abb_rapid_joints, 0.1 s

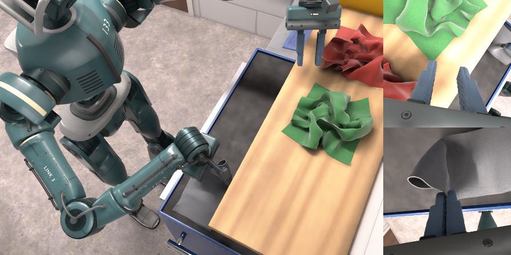R joints 70 28 -64 96 79 -97 62, 475 -75 492, 0 20 -98, 0 -98 -20, 2. L joints 93 26 -46 54 86 -99 -36, 624 182 730, 25 -52 -82, -91 -42 0, 29. Torso joints 498. Base. Camera 736 -403 1417, -34 39 -86, 86 49 -12
T_ROB_R: MoveAbsJ [70.1,28.2,-64.2,95.7,78.9,-97.0,62.4], vmax, fine, tool0;
T_ROB_R: g_MoveTo 1.9;
T_ROB_L: MoveAbsJ [92.7,26.4,-46.3,53.8,86.4,-99.3,-36.2], vmax, fine, tool0;
T_ROB_L: g_MoveTo 28.6;
Set_torso [498.4];
Set_base [0.0,0.0,0.0];

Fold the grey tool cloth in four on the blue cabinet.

T_ROB_R: MoveAbsJ [68.0,32.5,-61.8,97.3,80.6,-94.9,59.3], vmax, fine, tool0;
T_ROB_R: g_MoveTo 0.5;
Set_base [-0.1,0.0,0.0];
